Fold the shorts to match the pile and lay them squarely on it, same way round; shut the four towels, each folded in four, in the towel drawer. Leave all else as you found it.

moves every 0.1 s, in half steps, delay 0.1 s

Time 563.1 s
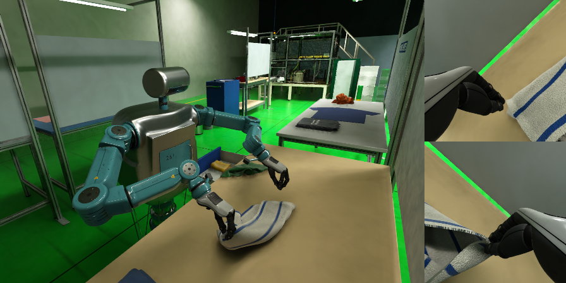C520 R506633393515598486573480435000t516538626i522552626m507553627e412602390 L569640470517598490417520553000t513457624i522450625m504450626e550597562

R500500500 Lt501499499i500500499
Lt501498499i500501500m500501499
hold
hold
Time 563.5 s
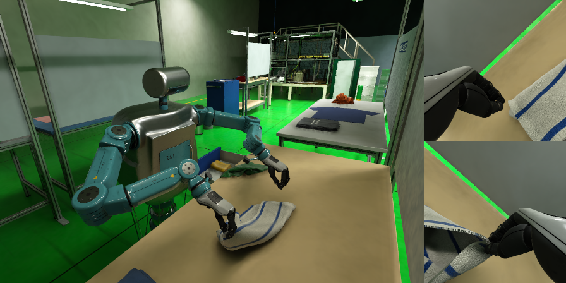C520 R506633393516598486574479436000t516538626i522552626m507553627e412602390 L569640470517598489418520553000t513456623i522449625m504450625e551596562

hold
hold
L495506503501498502500t501500500i501500500m500499501
L490512502502494504500t500508501i501493501m499492501
L484518503503490507500t500517501i501485501m499484501
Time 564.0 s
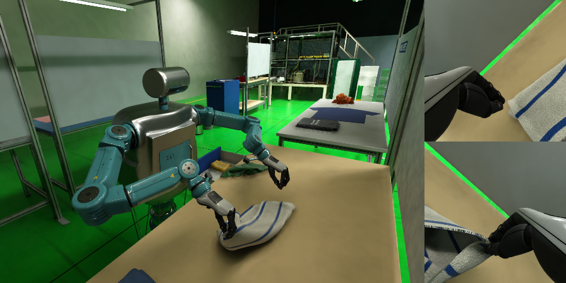C520 R506633393516598486574479436000t516538626i522552626m507553627e412602390 L569640471517598489417520553000t513456623i522449626m504450625e550597562

L481524502504486509500t500519501i500482501m500485500
L480528505504486509500t501513500i499487500m501489500
L480532505504486509500i499494499
L480534505504484509500t501501500
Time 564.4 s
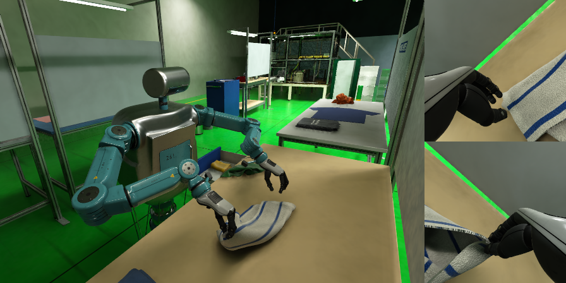C520 R506633393516598486574479436000t516538626i522552626m507553627e412602390 L565645471512599493412514546027t514474624i523432627m503433626e550599559

L482536504505484506500i499500499
L483540506504484505500m500500499
L483542506503486505500
L486536507502488504500t501499500i500501500e494514492
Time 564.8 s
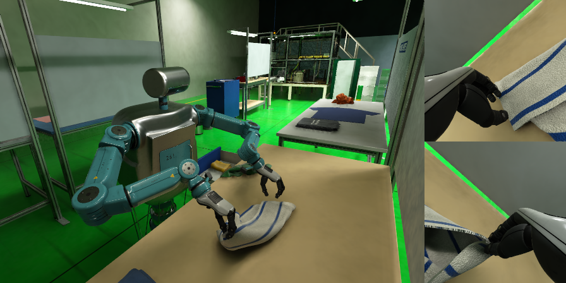C520 R506633393516598486574479436000t516538626i522552626m507553627e412602390 L561653473507600497407508536030t514476624i522431625m504431626e549604555

L491526504501492502500e497508493
L496514502
L498506501
hold
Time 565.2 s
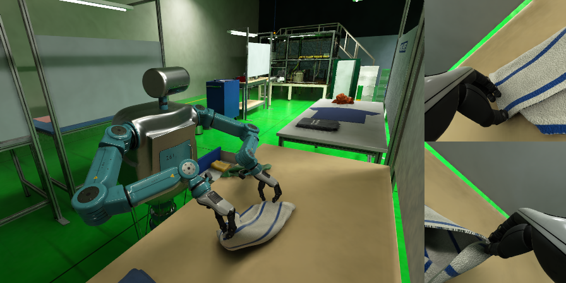C520 R506633393516598486574479436000t516538626i522552626m507553627e412602390 L559659474505600498405506530028t515475624i522432625m504431625e548606554

hold
hold
L500502500
L500506500
L500510500
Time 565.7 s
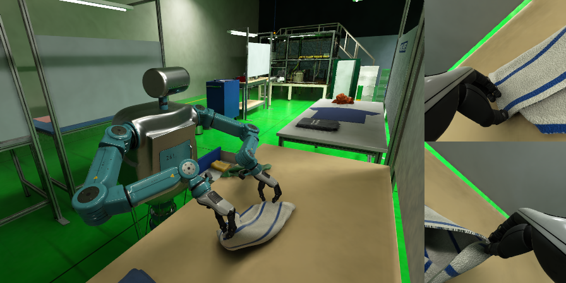C520 R506633393516598486574479436000t516538626i522552626m507553627e412602390 L559659474505600498405506530028t515475624i522432625m504431625e548606554

L500510500
L500510500
L500512500501498502500i499500500
L500514500
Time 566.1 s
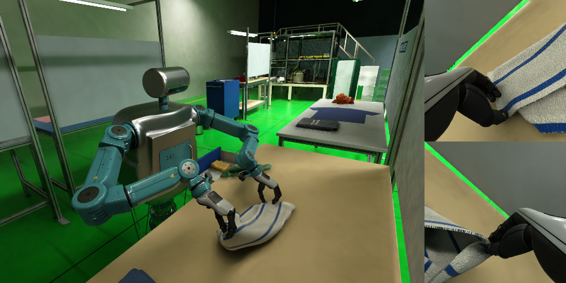C520 R506633393516598486574479436000t516538626i522552626m507553627e412602390 L559661474505600498405506530028t515475624i522432625m504431625e547607554

L500500500500500500500
hold
hold
Li500499500
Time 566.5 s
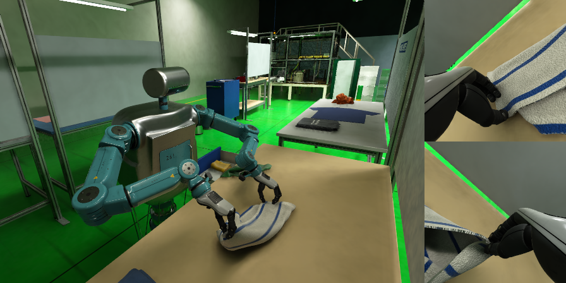C520 R506633393516598486574479436000t516538626i522552626m507553627e412602390 L558661473505600498405506529028t515475624i521432625m504431625e547607554

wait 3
L500504500
L500506500i501499501
hold
L501506502501500502500
L500508500t499500500
hold
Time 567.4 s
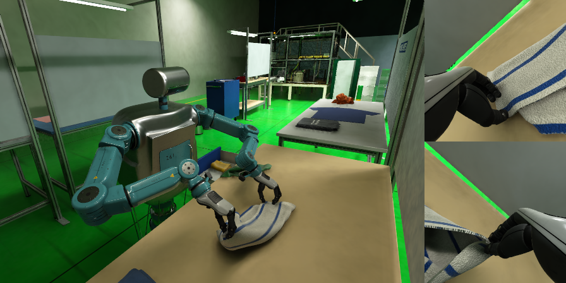C520 R506632393516598486574479436000t516538626i522552626m507553627e412602390 L559661473505600498405505529028t515475624i521432626m504431625e547607554

hold
Lt500498500i500503500m500502500
Lt500496500i500506500m500505500
L498508501t500495500
Lt500496500i500507499m500505500
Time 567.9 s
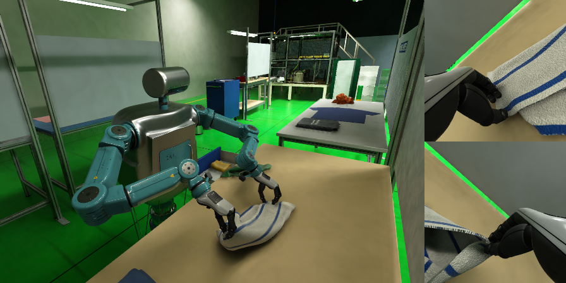C520 R506633393516598486574479436000t516538626i522552626m507553627e412602390 L559661473505600498405506529023t515472624i521434626m504434625e547608554

Lt500496500i500507499m500505500
L499510503t500496500i500506500m500505500
Lt500496500i500505500m500505500
Lt500496500i499500500m500505500
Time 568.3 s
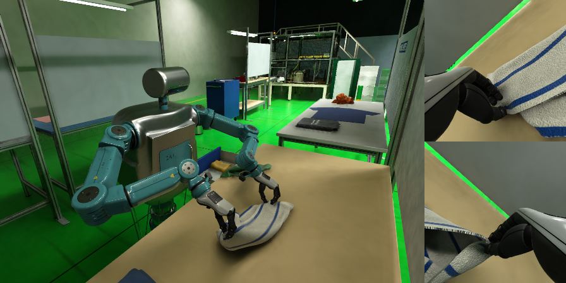C520 R506633393516598486574479436000t516538626i522552626m507553627e412602390 L559661473505600498405506529012t515468624i522440626m504440625e547608554

Lt500496500m500505500
Lt500495500m500505500
Lt500495500m500505500
Lt500495500m500505500
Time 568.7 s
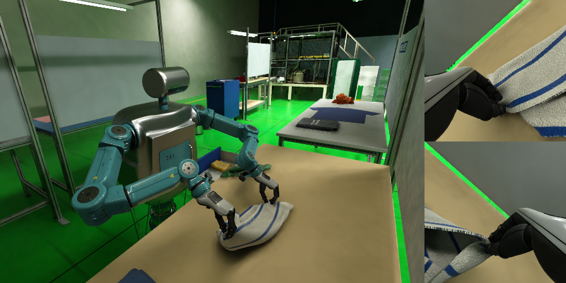C520 R506633393516598486574479436000t516538626i522552626m507553627e412602390 L559661473505600498405506529005t515463625i521440625m504446625e547608554

Lt500495500m500505500
Lt500493500m500506500
Lt500492499m500505499
Lt501490497i500505499m501505497
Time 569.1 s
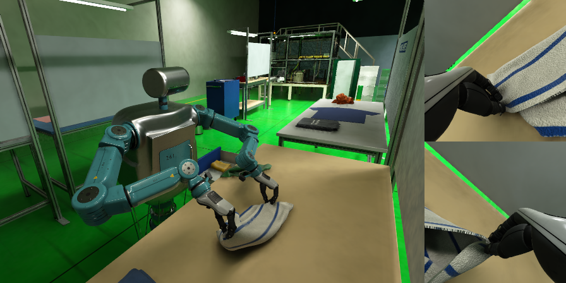C520 R506633393516598486574479436000t516538626i522552626m507553627e412602390 L559661473505600498405506530002t515461626i521440625m504449627e547608554

L499510503t502475489i500515495m501511494
Lt504463480i499523490m502515491
Lt505461477i498524488m502517490
Lm503515491
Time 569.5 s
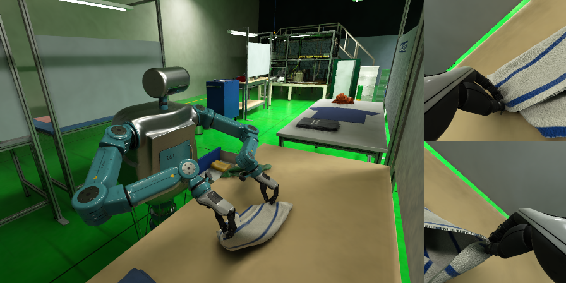C520 R506633393516598486574479436000t516538626i522552626m507553627e412602390 L559661473505600498405505529000t516457625i522442625m502451626e547608554

hold
hold
Li496523489
hold
hold
Lt503463478
hold
hold
L498510501
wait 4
L498508501
hold
hold
L498496501502502499500
L500480500501506497500
L505460496498508496500
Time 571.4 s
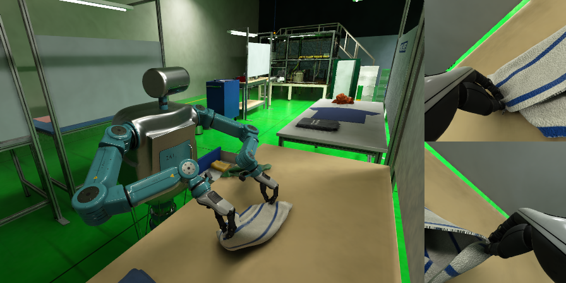C520 R506633393516598486574479436000t516538626i522552626m507553627e412602390 L559661474505600498405506530000t517457624i523443625m504451626e547607554

L510446493497512493500
L513442494498514490500
L514442493496516491500
L519444493496516491500e510468517
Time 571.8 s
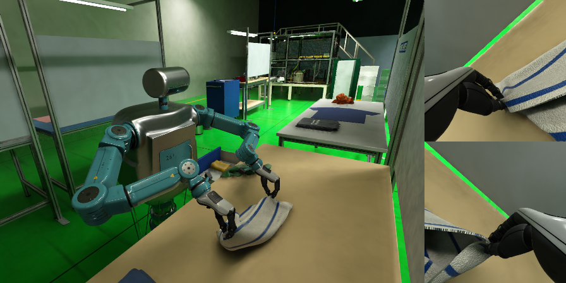C520 R506632393516598486574479436000t516538626i522552626m507553627e412602390 L560651472510599496408511537000t517457624i523442625m504452626e549603556

L522446494495516489500e509468518
L524448491495516489500e508474521
L524452491494516492500e506478517
L523460492495514494500e505480515
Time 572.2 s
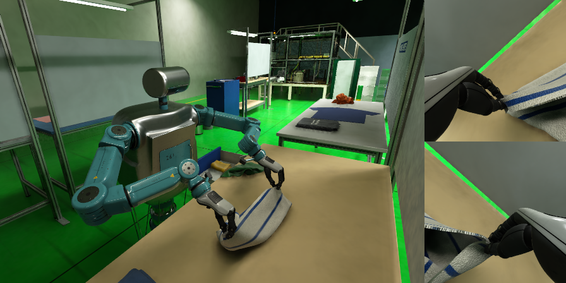C520 R506632393516598486574479436000t516538626i522552626m507553627e412602390 L565639471517598491414519547000t517457624i523442625m504452626e550597559

L519470493497510495500
L512484497
L504496498499502498500
hold
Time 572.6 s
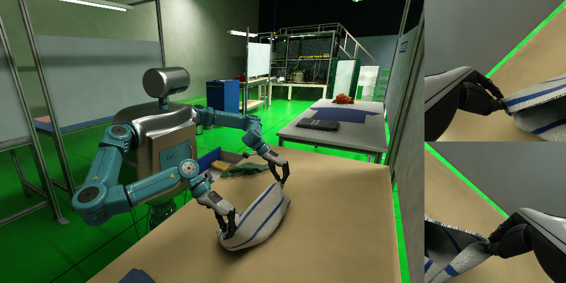C520 R506632393516598486574479436000t516538626i522552626m507553627e412602390 L569632469520597488418523553000t517457624i523442625m504452625e551594561

hold
hold
hold
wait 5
R503484501498498496500 L503486501499500498500
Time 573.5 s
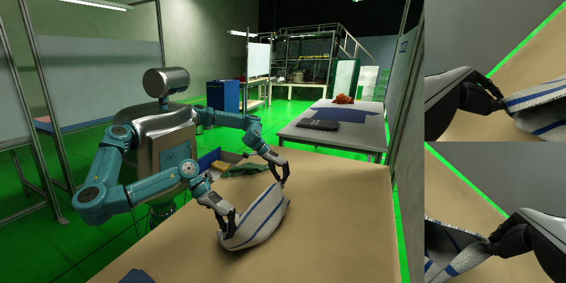C520 R506633393516598486574479436000t516538626i522552626m507553627e412602390 L569633469520597487419524553000t517457624i523442625m504452625e551594561

R504468500496498495500 L504470503496502495500
R506454499495498494500 L506458504495504494500
R509448500494496492500 L511452504494504492500
R515438499490494489500 L516442501493506490500
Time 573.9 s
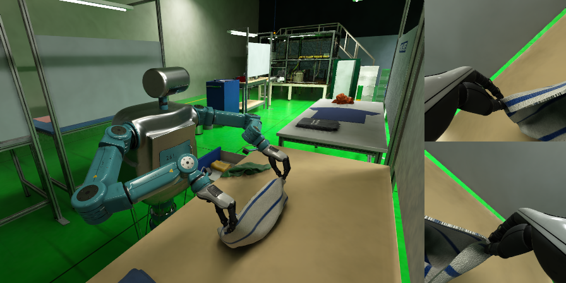C520 R508625393520597484574474438000t516538626i522552626m507553627e413600389 L570626469523596484421528554000t517457624i523442625m504452625e551593563

R519432498490494487500 L521436501492506488500
R524428495490494487500 L524432500490506487500
R528430493490494487500e515474495 L527434501490506487500e501474517
R533430491489492485500 L532434498490508487500e500474520
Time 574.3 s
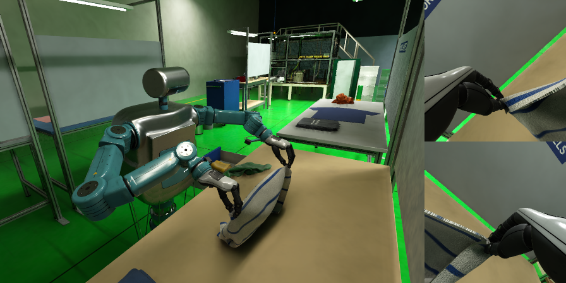C520 R512611392529593478574463443000t517538626i522552626m507553627e415597389 L575612469530592477426538555000t517456624i523442625m504452625e552589566

R535432490488492484500 L536438496489508485500e499480516
R539434488488494484500 L540440496488506484500
R544438486487496482500 L544444495486504484500
R550444483487496482500 L549448490486504484500
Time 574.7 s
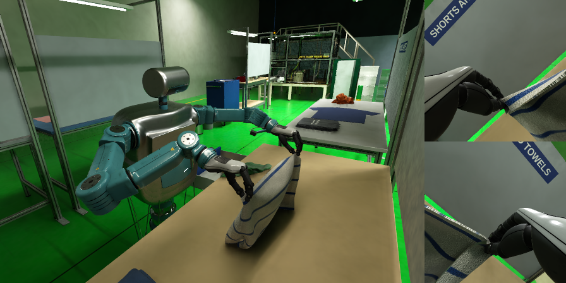C520 R521596390540587472571451450000t517538626i522552626m507553627e419592388 L583599468539587468433550555000t517456624i523442625m504452625e552584569

R553448482489496481500 L552452489486504484500
R557452480490496483500 L556456487486504484500
R559458479490496483500 L557460484486504484500
R560462476490496483500i496471485 L559466483487504486500
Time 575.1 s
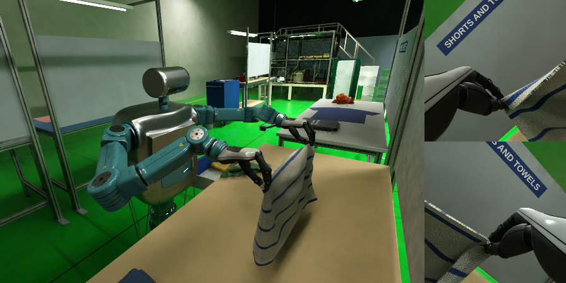C520 R533586386552579466566438457000t517539625i522552626m507553627e426590390 L595589466547578459441562551000t517456624i523442625m504452625e552583570

R558466477489496485500 L558472482490504487500
R554472479490496487500 L552476484490502487500e503496483
R547478482492496488500 L547480487490502489500t503464479
R539484484495498489500e522494509 L537484489492502493500
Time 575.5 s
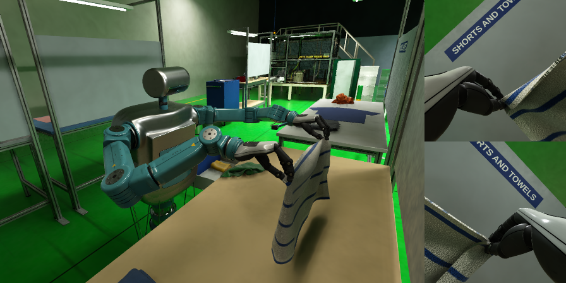C520 R545579381560571463561429463000t516539625i521552626m506553627e434590393 L607583462552570452448571547000t517456624i523442625m504452625e552583566

R529488486496500491500 L529488491495502494500
R517494494 L515494495i496524488
L505498497
hold
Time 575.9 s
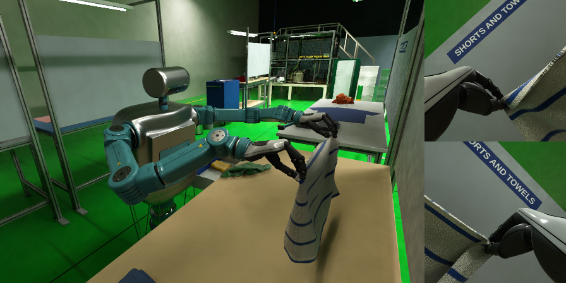C520 R551576379563567462557426465000t516539625i521552626m506553627e438589394 L612581460554567449451574546000t517456624i523442625m504452625e552583564

hold
hold
hold
hold
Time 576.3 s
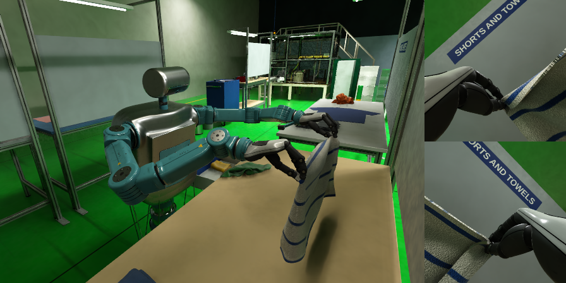C520 R551576379563567462557426465000t516539625i521552626m506553627e438589394 L612580460554567449451574546000t517456624i523442625m504452625e552583564

hold
hold
hold
hold
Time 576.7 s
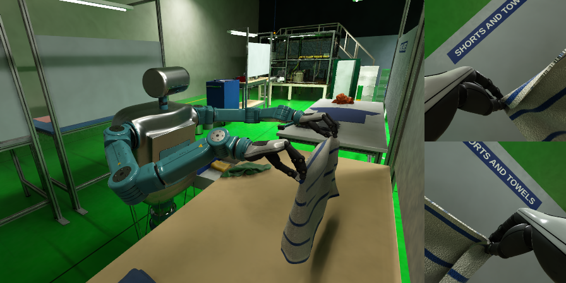C520 R550576379563567462557426465000t516539625i521552626m506553627e438589394 L612580460554567449451574546000t517456624i523442625m504452625e552583564

hold
hold
hold
hold
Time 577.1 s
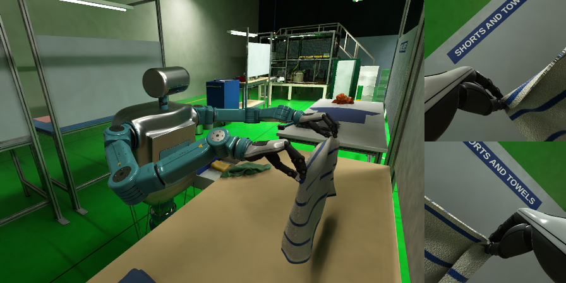C520 R550577379563567462557426465000t516539625i521552626m506553627e438589394 L612581460554567449451574546000t517456624i523442625m504452625e552583564

hold
hold
hold
hold
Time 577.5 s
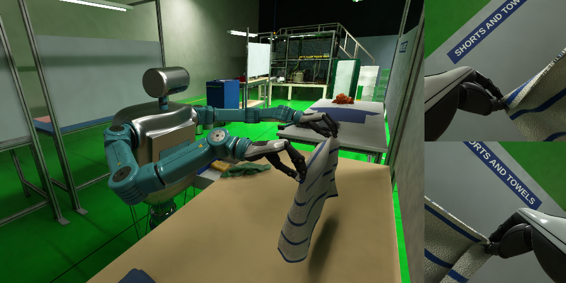C520 R550576379563567462557426465000t516539625i521552626m506553627e438589394 L612580460554567449451574546000t517456624i523442625m504452625e552583564

hold
hold
hold
hold
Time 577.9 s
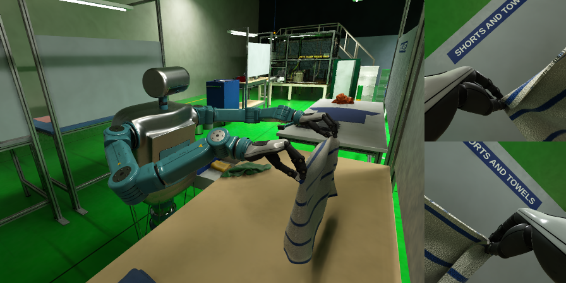C520 R550576379563567462557426465000t516539625i521552626m506553627e438589394 L612580460554567449451574546000t517456624i523442625m504452625e552583564

hold
hold
hold
hold
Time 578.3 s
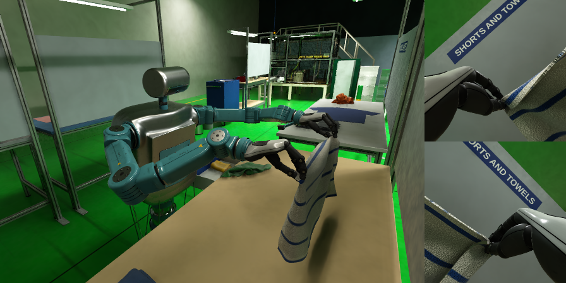C520 R550576379563567462557426465000t516539625i521552626m506553627e438589394 L612580460554567449451574546000t517456624i523442625m504452625e552583564

hold
hold
hold
hold
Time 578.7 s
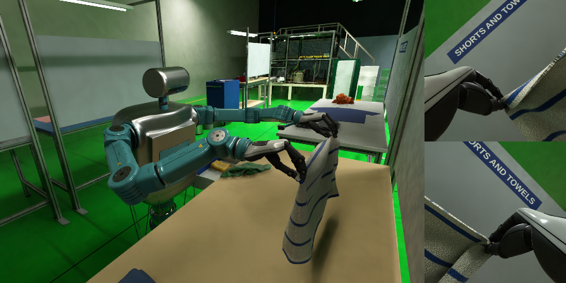C520 R550576379563567462557426465000t516539625i521552626m506553627e438589394 L612580460554567449451574546000t517456624i523442625m504452625e552583564

hold
hold
hold
hold
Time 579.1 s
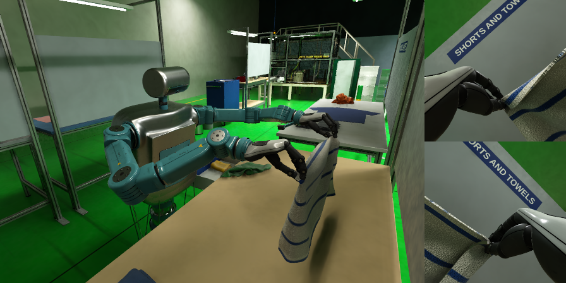C520 R550576379563567462557426465000t516539625i521552626m506553627e438589394 L612580460554567449451574546000t517456624i523442625m504452625e552583564

hold
hold
hold
hold
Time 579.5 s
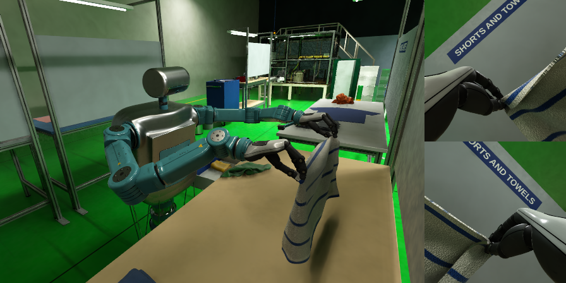C520 R550577379563567462557426465000t516539625i521552626m506553627e438589394 L612580460554567449451574546000t517456624i523442625m504452625e552583564

hold
hold
hold
hold
